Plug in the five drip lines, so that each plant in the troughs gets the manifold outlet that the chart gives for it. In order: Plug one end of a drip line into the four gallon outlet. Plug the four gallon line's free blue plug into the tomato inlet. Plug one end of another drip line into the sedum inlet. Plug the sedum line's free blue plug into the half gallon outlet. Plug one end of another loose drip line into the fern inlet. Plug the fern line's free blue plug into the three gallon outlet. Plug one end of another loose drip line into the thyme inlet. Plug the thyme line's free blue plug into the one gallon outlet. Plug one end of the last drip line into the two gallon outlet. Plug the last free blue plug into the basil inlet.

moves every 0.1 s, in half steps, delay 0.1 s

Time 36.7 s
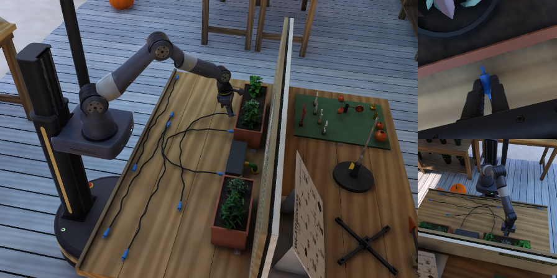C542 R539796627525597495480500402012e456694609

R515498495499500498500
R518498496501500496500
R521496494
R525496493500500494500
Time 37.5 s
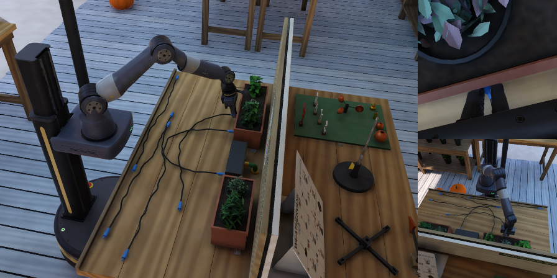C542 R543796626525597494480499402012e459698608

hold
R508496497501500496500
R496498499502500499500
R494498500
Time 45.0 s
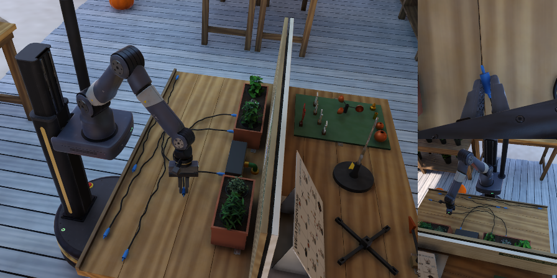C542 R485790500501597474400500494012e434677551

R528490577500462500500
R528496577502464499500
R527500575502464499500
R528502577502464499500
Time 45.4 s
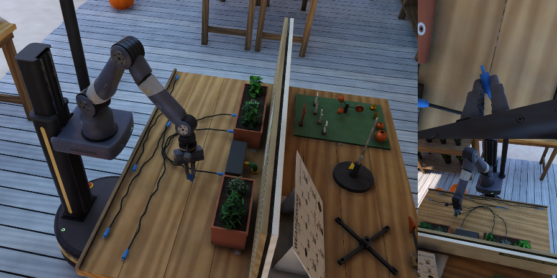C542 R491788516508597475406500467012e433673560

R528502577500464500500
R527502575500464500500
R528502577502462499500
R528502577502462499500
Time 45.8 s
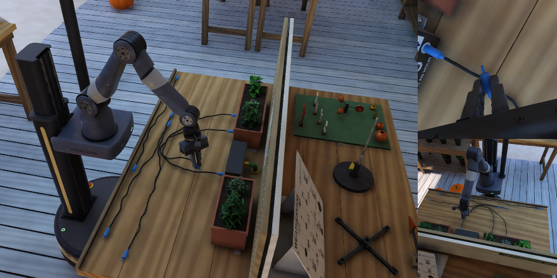C542 R498789533515597478418499442012e435672567

R528502577500464500500
R529504575500466500500
R531506574502464499500
R537508572502462499500
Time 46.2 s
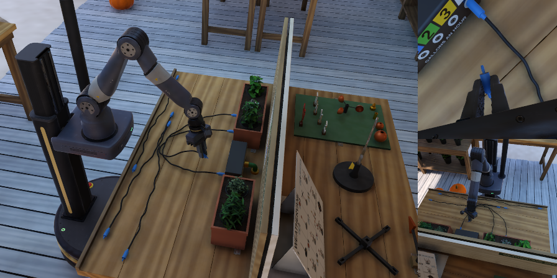C542 R504790550520597483437499422012e437672573

R542510568502464499500
R548514561500464500500
R553518551500464500500
R552520532502468499500
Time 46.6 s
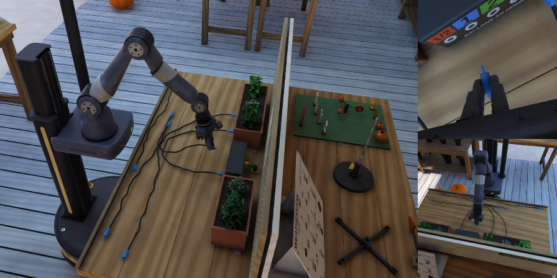C542 R512792563523597489458500409012e442675578

R541516513502474499500
R524510502501484497500
R506502500499494498500
hold
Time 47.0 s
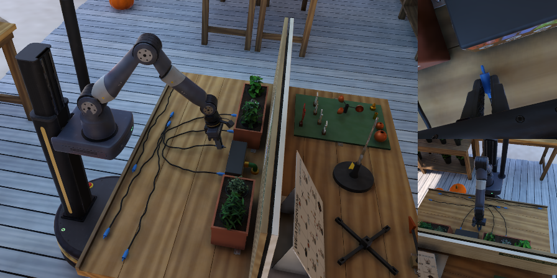C542 R523796569525597495479500402012e448680579

hold
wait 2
R497498497
hold
hold
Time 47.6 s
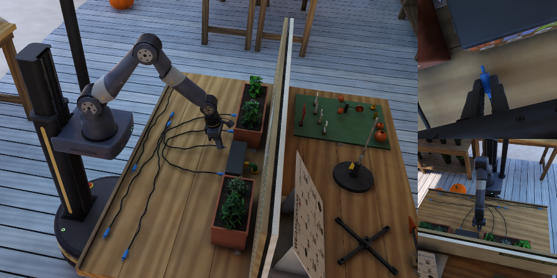C542 R523796569525597495480500402012e448680579

hold
R505498490
R510496481
R514498480
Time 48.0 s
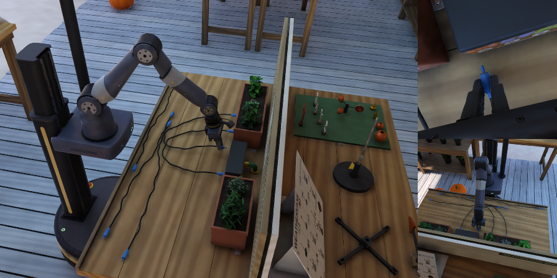C542 R524796567525597495480500402012e448681578

R514498484
R514500491
R515498495
R517498494
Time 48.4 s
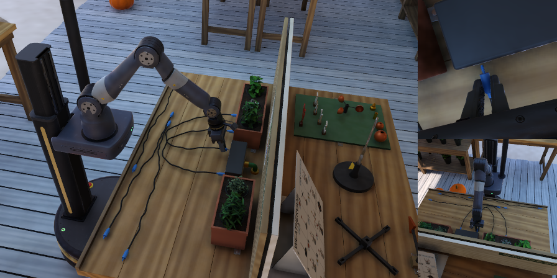C542 R527796565525597495480500402012e450682577

R519498493501500497500
R521498494500500494500
R525496493
R530496494497500492500
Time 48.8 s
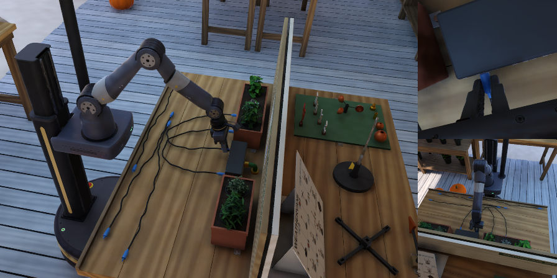C542 R529796564525597495480500402012e452684576

R531496493
R531496493
hold
hold
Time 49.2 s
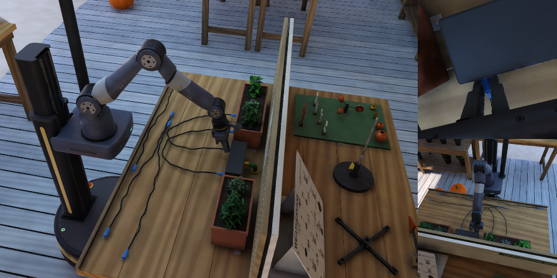C542 R530796564525597495480500402012e453685576

R509498497500500494500
R497498499499500498500
R496498499
R496498499
hold
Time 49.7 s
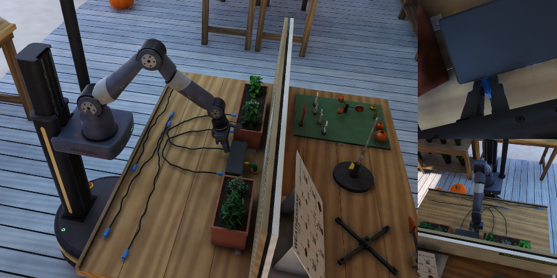C542 R530796564525597495480500402012e452685576

hold
R496498499500500500512
hold
hold
hold
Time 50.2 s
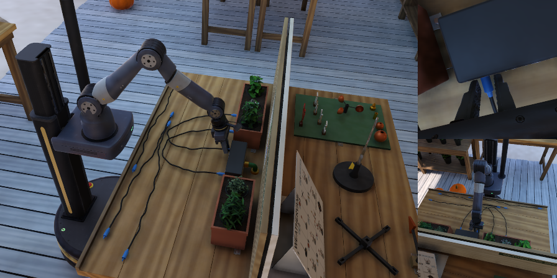C542 R530796564525597495480500402024e452685576

hold
hold
R478482499
R456464497502502499500
R433454480502510499500
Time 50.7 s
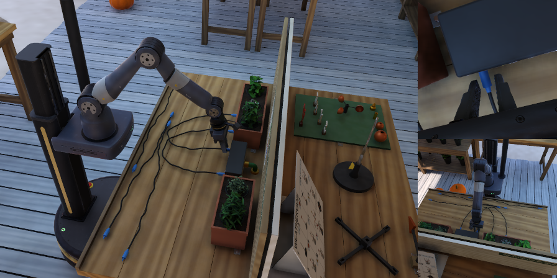C542 R527793564525597495480500402024e451683576

R422458460500520500500
R419466442500528500500
R425476427500530500500
R431486414498532501500
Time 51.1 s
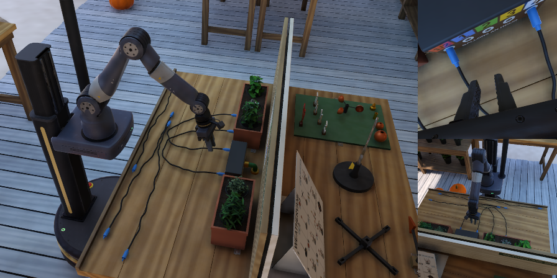C542 R511785554525597491465501406024e438673574

R435494409499532503500
R439498407501532502500
R441498407500532500500
R443500406500532500500
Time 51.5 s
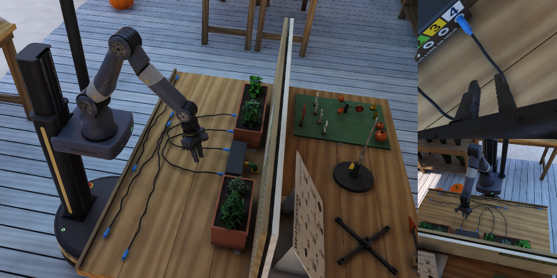C542 R499784537522597486446500416024e430669567

R443502406498532501500
R443502406498532501500
R443500406500534500500
R442500404500534500500
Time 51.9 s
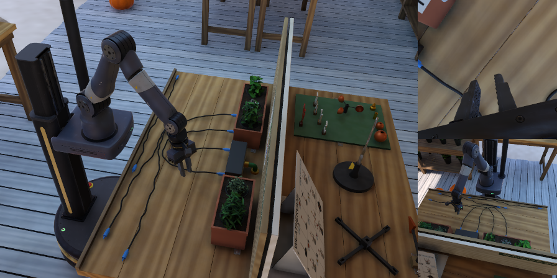C542 R485785514517597481425500434024e426669560

R443500408498532501500
R441500409498532501500
R441500407498532501500
R443502406500532500500
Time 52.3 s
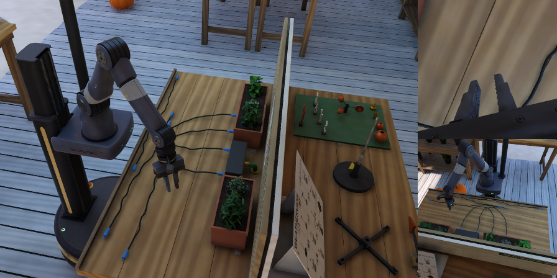C542 R472785494512597477411500454024e422670551

R443502408500532500500
R441500407498532501500
R441500409498532501500
R441502407500532500500
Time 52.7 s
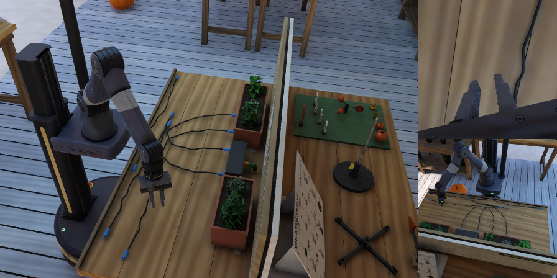C542 R460785474506597475403500476024e419674541

R441504407500532500500
R444506410498532501500
R443510408498532501500
R443516412498532501500
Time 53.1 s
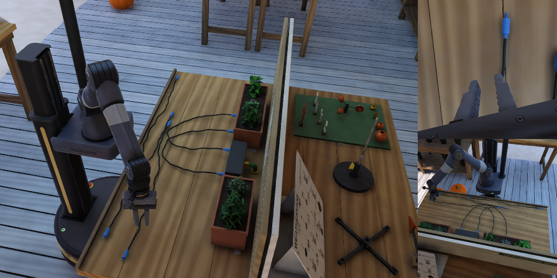C542 R447787454500597474400500500024e416680531

R447520419500532500500
R458522437500530500500
R472520457498524501500
R486510479498514501500
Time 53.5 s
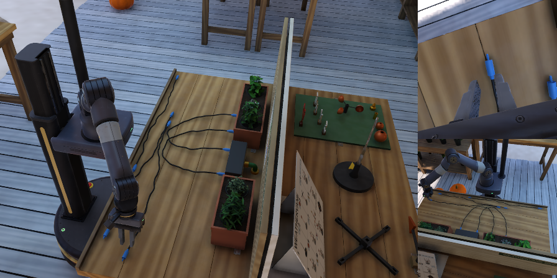C542 R438791439495597476402500521024e413690519

R494502494
hold
hold
hold
hold
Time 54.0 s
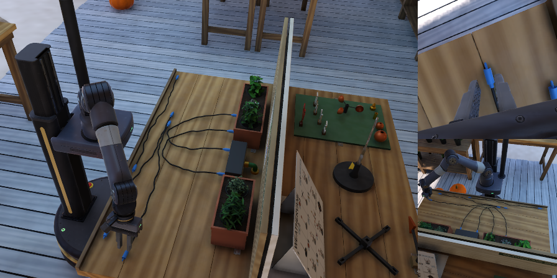C542 R436792436493597475404500527024e413692517

R501498504
R504498505
hold
hold
hold
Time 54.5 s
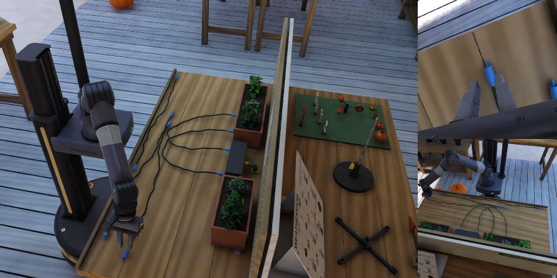C542 R437792436493597475404500527024e413692518

R496514501
R496530499
R495538498500502500500
R497534497
R498530501500502500500
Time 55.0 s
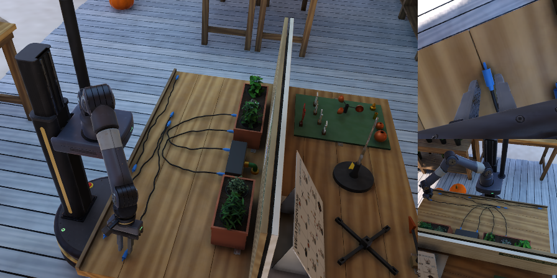C542 R436797436493597475404500527024e414695516

R499524503500502500500
R501512502
R499504503
hold
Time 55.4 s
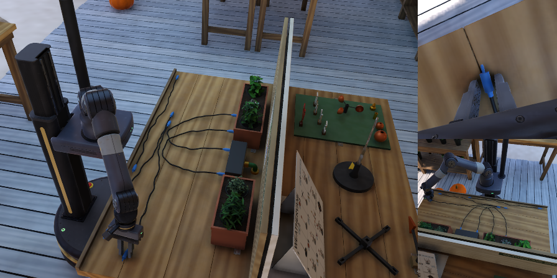C542 R436803436493597476404500529024e414698514

R498498501500500500476
hold
hold
hold
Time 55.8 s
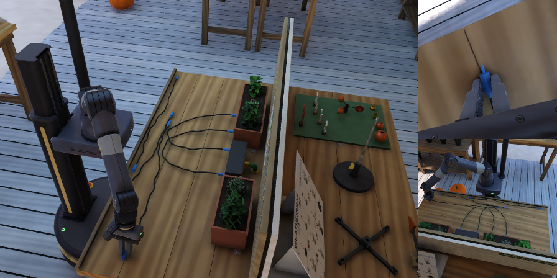C542 R436803435493597476404500528014e414698514

hold
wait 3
R504478505
R509456507
R520450514500488500500
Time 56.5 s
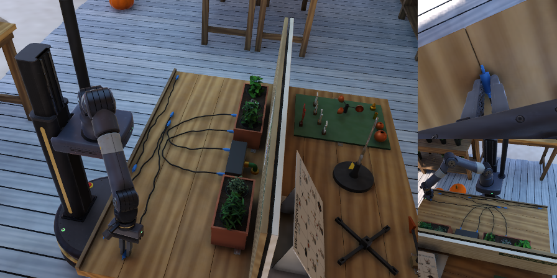C542 R436800436493597475404500528012e414697514

R530456519500476500500
R539462526500468500500
R545472530500464500500
R550480531500462500500
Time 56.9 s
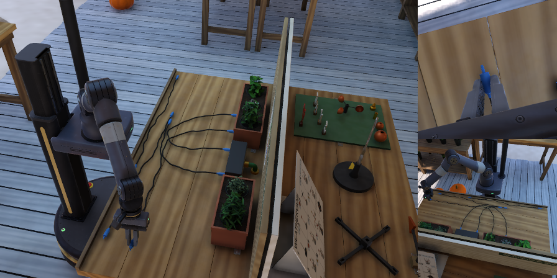C542 R442792439497597475401500514012e415690520

R550486533500462500500
R550490533500462500500
R550494531500462500500
R550498533502462499500
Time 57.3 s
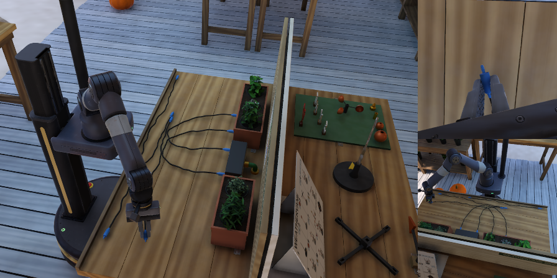C542 R454789447504597474402500482012e418687524

R553500534501462497500
R553500534499462498500
R551500535500462500500
R551502535500462500500
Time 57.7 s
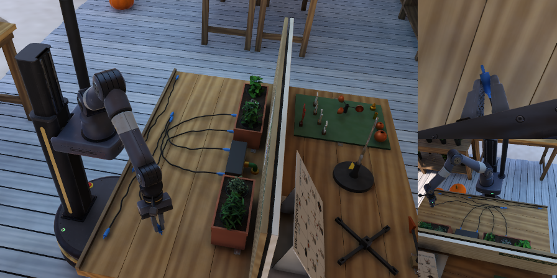C542 R466789454512597477411500454012e421686527

R550504533500462500500
R552504532500462500500
R551504530502462499500
R553504530502462499500
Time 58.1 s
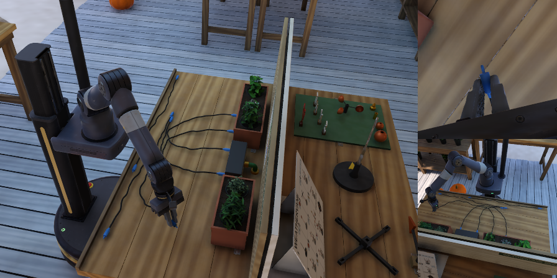C542 R477790461518597481428500431012e426687529

R553506528499462498500
R554508525499462498500
R553510523500462500500
R554512519500462500500
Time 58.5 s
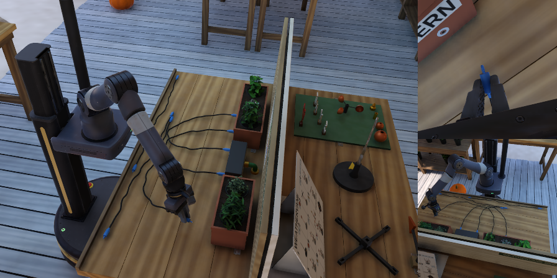C542 R489792466522597487450500413012e430690529

R555514516500462500500
R548516510500466500500
R540514505499472498500
R523508500499484498500
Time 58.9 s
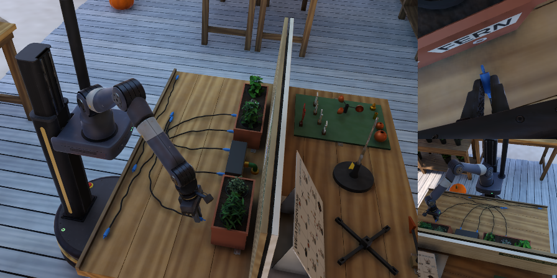C542 R501795469525597494475500403012e436697528

hold
hold
R496496501500500500500
hold
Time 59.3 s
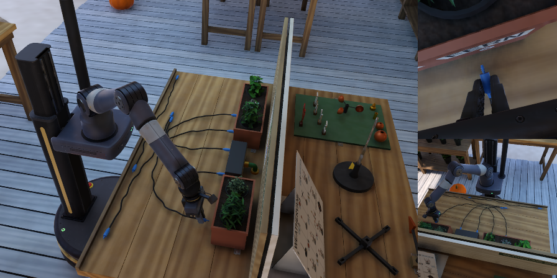C542 R503796469525597495480500402012e438700527

R500498500
R505498492
R509498484
R512498481
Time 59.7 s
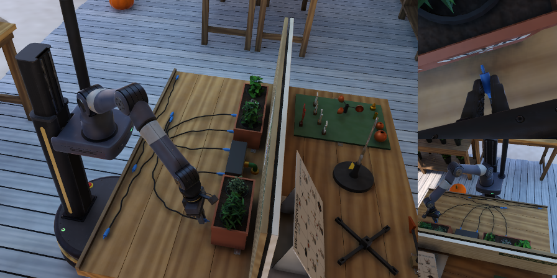C542 R503796467525597495480500402012e438701527

R514498484
R514498491
R516498496
R516498498499500498500
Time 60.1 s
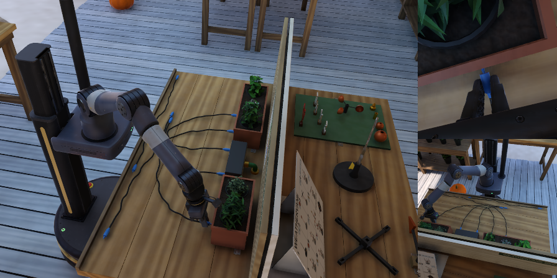C542 R506796464525597495480500402012e440705525

R518496498499500496500
R522498496
R526498495498500494500
R528498494
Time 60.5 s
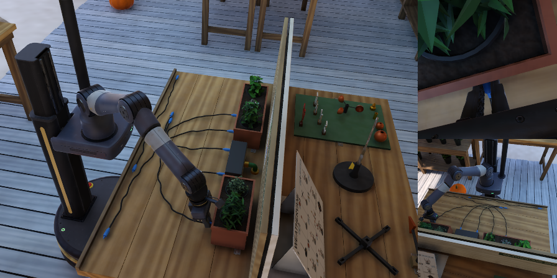C542 R509796464525597495480500402012e441708525

R526496495498500494500
R526498495497500492500
hold
hold
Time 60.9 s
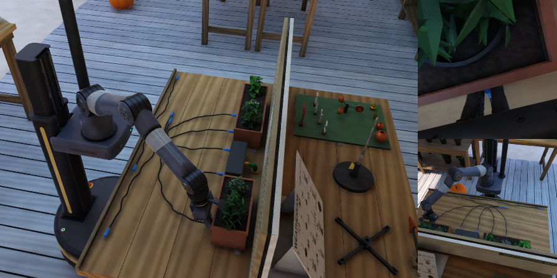C542 R510796464525597496480501402012e442710524

R510498498496500495500
R498498501497500499500
R494498502
hold
hold
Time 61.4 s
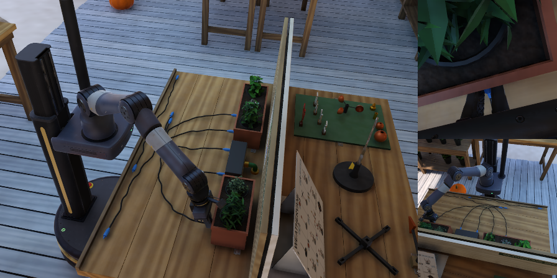C542 R510796464525597495480500402012e442708525

R499498503500500500512
hold
hold
hold
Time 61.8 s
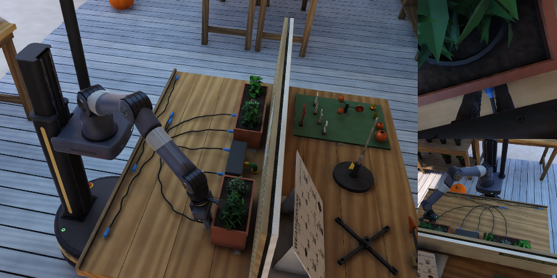C542 R510796464525597494480500402021e442708525

hold
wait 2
R496498501
R496498499
hold
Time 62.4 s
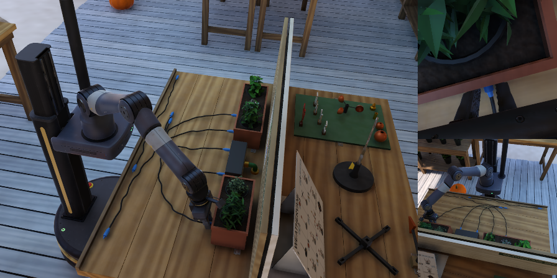C542 R509796464525597494480500402024e442708525

hold
hold
R477482508
R458464519500498500500
R444454544500490500500
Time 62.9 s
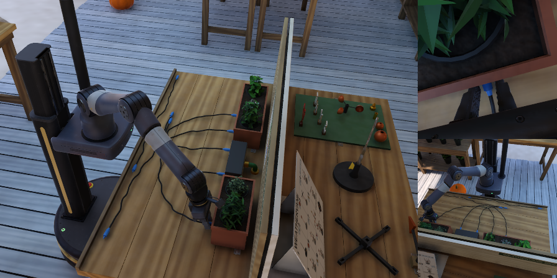C542 R508795464525597495480500402024e441706525

R439458567500482500500
R444464586500476500500
R451472599503472501500
R462484607503470501500
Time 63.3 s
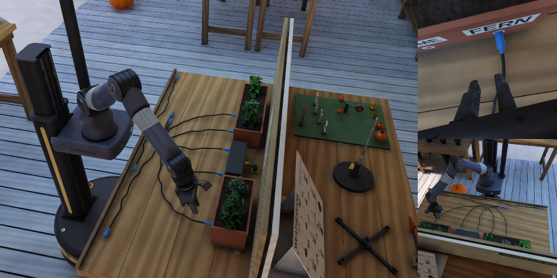C542 R497787474526596496489499401024e432687533

R469492609500468500500
R473498612500468500500
R474500611501470502500
R475500613503470501500
